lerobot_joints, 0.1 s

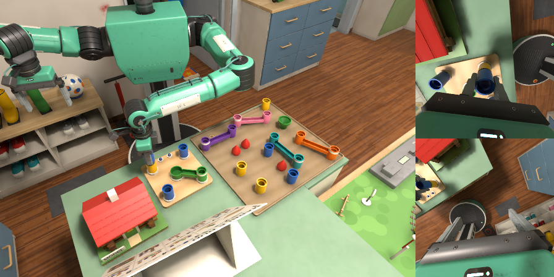R joints 141 67 -119 118 -65 98 -132, 451 -353 1071, 0 0 -100, 0 -100 0, 110. L joints 92 7 -96 87 92 -84 -13, 559 -79 858, 0 1 -100, -100 5 0, 37. Torso joints 533. Base. Camera 1192 1 1561, -68 15 -71, 23 97 -1
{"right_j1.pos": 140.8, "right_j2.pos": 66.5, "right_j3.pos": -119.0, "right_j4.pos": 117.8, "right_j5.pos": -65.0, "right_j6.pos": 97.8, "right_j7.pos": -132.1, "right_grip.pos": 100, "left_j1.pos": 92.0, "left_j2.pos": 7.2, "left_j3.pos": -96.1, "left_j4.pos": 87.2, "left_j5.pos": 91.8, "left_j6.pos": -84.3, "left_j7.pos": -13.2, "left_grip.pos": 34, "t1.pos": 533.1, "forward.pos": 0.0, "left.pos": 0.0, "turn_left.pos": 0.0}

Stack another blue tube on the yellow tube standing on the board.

{"right_j1.pos": 140.8, "right_j2.pos": 66.6, "right_j3.pos": -119.0, "right_j4.pos": 117.8, "right_j5.pos": -65.0, "right_j6.pos": 97.8, "right_j7.pos": -132.1, "right_grip.pos": 100, "left_j1.pos": 91.4, "left_j2.pos": 7.1, "left_j3.pos": -96.5, "left_j4.pos": 87.1, "left_j5.pos": 91.3, "left_j6.pos": -83.9, "left_j7.pos": -13.3, "left_grip.pos": 25, "t1.pos": 533.1, "forward.pos": 0.0, "left.pos": 0.0, "turn_left.pos": 0.0}
